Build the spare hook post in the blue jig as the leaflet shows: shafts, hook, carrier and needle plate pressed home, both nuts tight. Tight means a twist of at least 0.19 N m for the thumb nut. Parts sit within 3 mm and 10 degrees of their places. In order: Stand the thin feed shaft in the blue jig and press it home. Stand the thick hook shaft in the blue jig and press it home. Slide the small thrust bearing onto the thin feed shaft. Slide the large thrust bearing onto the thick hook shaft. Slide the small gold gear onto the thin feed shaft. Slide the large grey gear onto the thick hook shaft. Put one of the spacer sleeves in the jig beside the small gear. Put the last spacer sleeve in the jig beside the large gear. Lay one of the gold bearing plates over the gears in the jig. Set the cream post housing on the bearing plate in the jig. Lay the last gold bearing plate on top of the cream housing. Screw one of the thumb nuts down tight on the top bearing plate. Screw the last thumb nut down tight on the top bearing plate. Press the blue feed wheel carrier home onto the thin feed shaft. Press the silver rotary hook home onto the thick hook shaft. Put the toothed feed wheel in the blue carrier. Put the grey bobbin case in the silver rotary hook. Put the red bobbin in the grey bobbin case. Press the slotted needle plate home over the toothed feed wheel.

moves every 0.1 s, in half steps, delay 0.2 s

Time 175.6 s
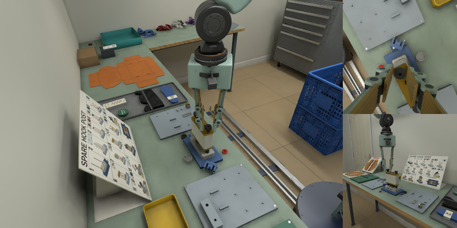C538 R522619386500600500400500507031e605451383

R500500500500418500500
R500500500500418500500
R500500500500418500500
R500500500500428500500
R500500500500456500500
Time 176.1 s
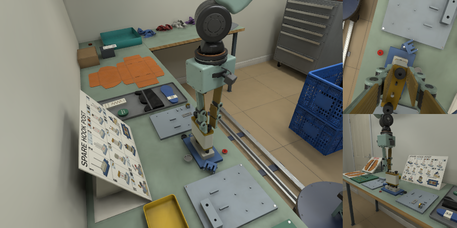C538 R522619386500600500423500436031e605451383

hold
hold
hold
R500500500500500500469
hold
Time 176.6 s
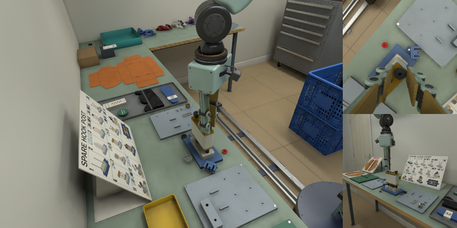C538 R522619386500600500443500418031e605451383

hold
hold
hold
hold
R500500500499508501500
R500500500499538501500
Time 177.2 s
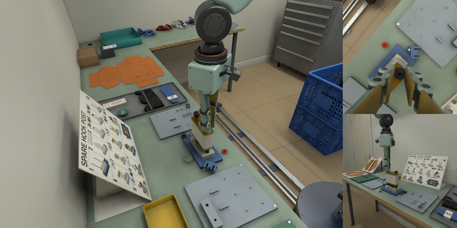C538 R522619386500600500443500418022e605451383

R500500500500566500500
R500500500500580500500
R500500500500584500500
R500500500500584500500
R500500500500584500500
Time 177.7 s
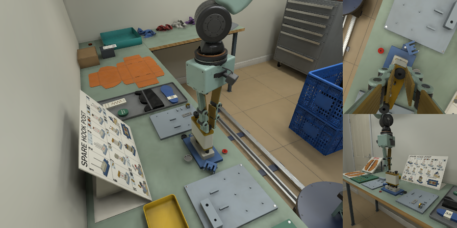C538 R522619386500600500411500454022e605451383

R501500501500586500500
R501500501500586500500
R501500501500586500500
R500500500500584500500
R501500501500584500500
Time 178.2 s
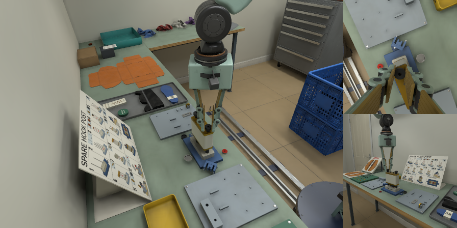C538 R522619386500600500405500531022e605451383

R501500501500584500500
R501500501500584500500
R501500499500584500500
R501500501500582500500
R501500501500582500500
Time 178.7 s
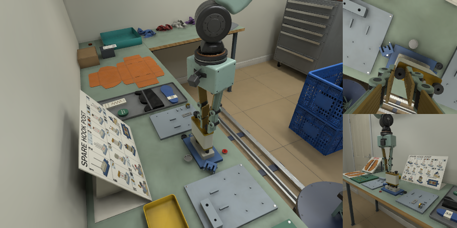C538 R522619386500600500454500589022e605451383

R501500501500582500500
R501500499500582500500
R501500499500582500500
R501500499500580500500
R500500500500580500500
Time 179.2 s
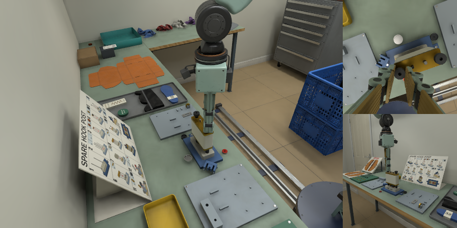C538 R522619386500600500528500596022e606451383

R500500500500582500500
R500500500500582500500
R501500499500582500500
R501500499500582500500
R501500499500580500500
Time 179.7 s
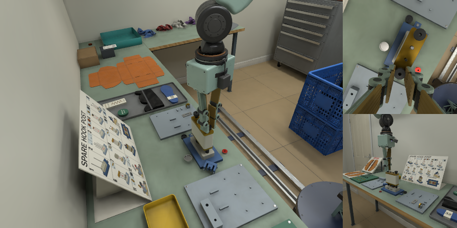C538 R522619386500600500586500551022e606451383

R500500500500580500500
R500500500500582500500
R500500500500582500500
R500500500499582501500
R500500500499582501500
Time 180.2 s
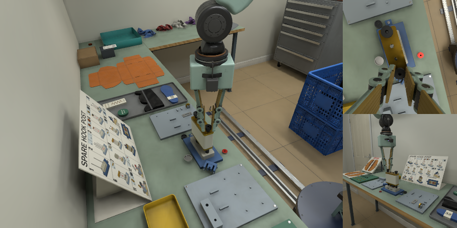C538 R522619386500600500598500478022e606451383

R500500500500582500500
R500500500500582500500
R500500500500582500500
R500500500500580500500
R500500500500574500500
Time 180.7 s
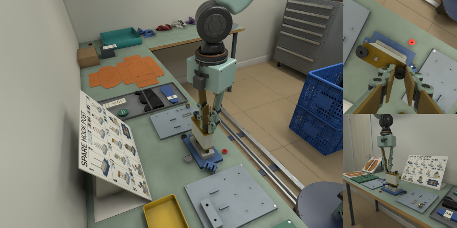C538 R522619386500600500556500417022e606451383

R500500500500546500500
hold
hold
R500500500500500500510
R500500500500500500509
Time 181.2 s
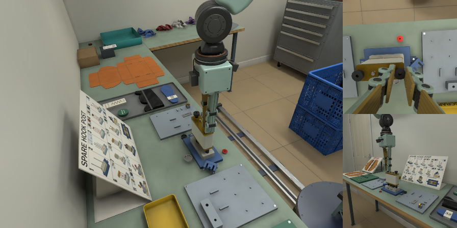C538 R522619386500600500517500401022e605451383

hold
hold
hold
R500500500500478500500
R500496500500446500500
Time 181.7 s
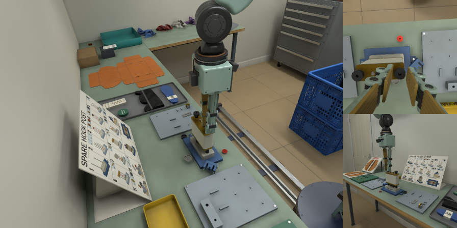C538 R522619386500600500517500401031e605451383

R500494500500424500500
R500496500500418500500
R500500500499418499500
R500500500499418499500
R500500500500420500500
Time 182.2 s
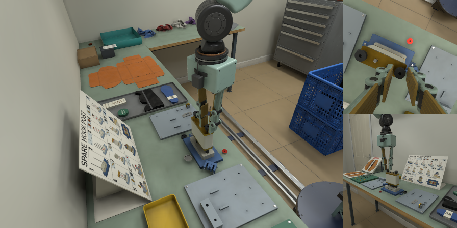C538 R522618386500600500572500431031e606450383

R500500500500420500500
R500500500500418500500
R500500500500418500500
R500500500500418500500
R500500500500418500500
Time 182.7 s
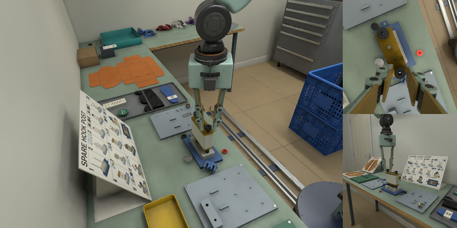C538 R522618386500600500600500499031e606450383

R500500500500418500500
R500500500500418500500
R500500500500420500500
R500500500500420500500
R500500500500418500500
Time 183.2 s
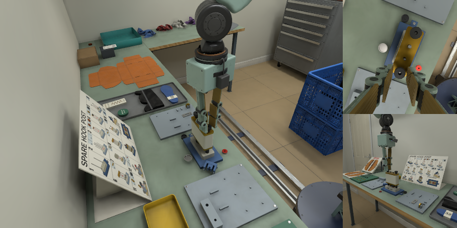C538 R522618386500600500574500568031e606450383

R500500500500418500500
R500500500500418500500
R500500500500418500500
R500500500500418500500
R500500500500420500500
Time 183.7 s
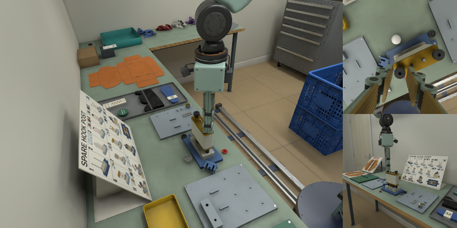C538 R522618386500600500507500600031e606450383

R500498500500420500500
R500500500500418500500
R500500500500418500500
R500500500500418500500
R500500500500420500500
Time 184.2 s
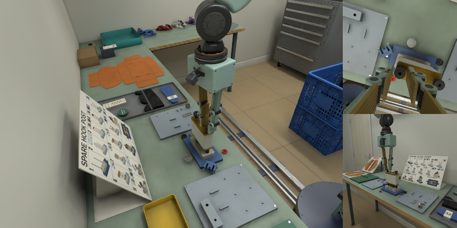C538 R522618386500600500437500577031e606450383

R500500500500420500500
R500500500500418500500
R500500500500418500500
R500500500500418500500
R500500500500418500500
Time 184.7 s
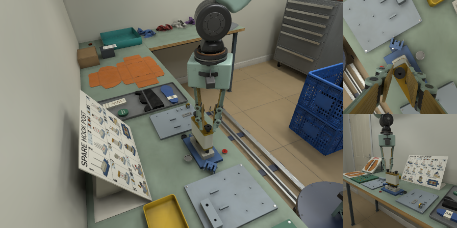C538 R522618386500600500401500513031e606450383

R500500500500418500500
R500500500499420501500
R500500500499420501500
R500500500500420500500
R500500500500428500500
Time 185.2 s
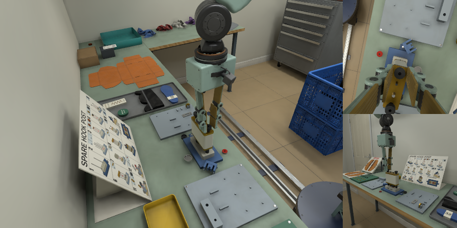C538 R522618386500600499419500442031e606450383

R500500500500458500500
hold
hold
R500500500500500500500
hold
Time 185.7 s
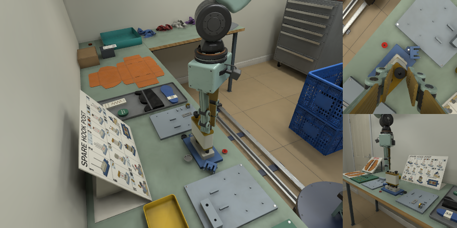C538 R522618386500600500442500418031e606450383

hold
R500500500500500500469
hold
hold
hold
R500500500
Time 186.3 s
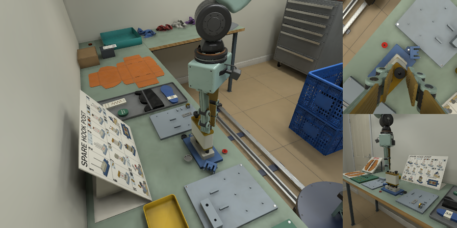C538 R522618386500600500443500418023e606450383

hold
R500500500500510500500
R500500500500542500500
R500500500500570500500
R500500500500580500500
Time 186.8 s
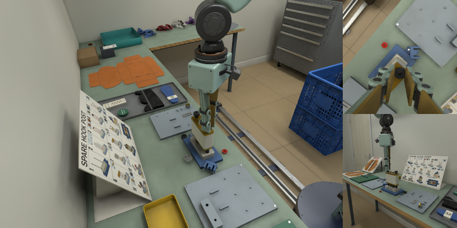C538 R522618386500600500438500422022e606450383

R500500500500580500500
R500500500500582500500
R500500500500582500500
R500500500500582500500
R500500500500582500500
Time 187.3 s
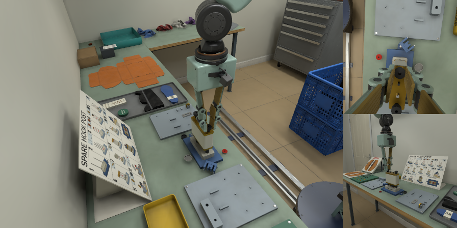C538 R522618386500600500401500484022e606450383

R500500500500582500500
R500500500500582500500
R500500500500582500500
R500500500500580500500
R500500500500582500500
